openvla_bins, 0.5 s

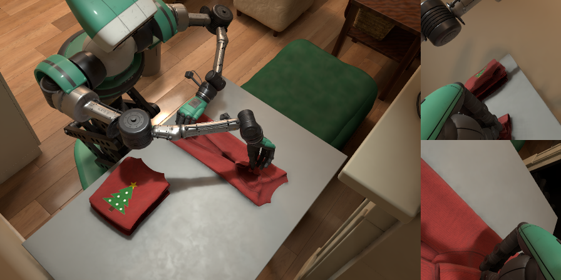R 152 82 1306, -8 88 47, 65 -31 69, 0, tips 15 39 124, 21 50 126, 6 49 125, -13 47 122, -28 49 109. L -113 -39 1400, -34 81 48, 51 -27 82, 0, tips 13 -45 124, 21 -50 126, 4 -50 127, -13 -47 122, -28 -49 110. Base. Camera 1952, 5 -56 -83

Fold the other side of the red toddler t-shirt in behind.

128 135 140 128 129 130 0 128 128 128 128 128 128 128 128 128 128 128 128 128 128 128 129 130 132 128 128 128 0 128 128 128 128 128 128 128 128 128 128 128 128 128 128 128 128 128 128
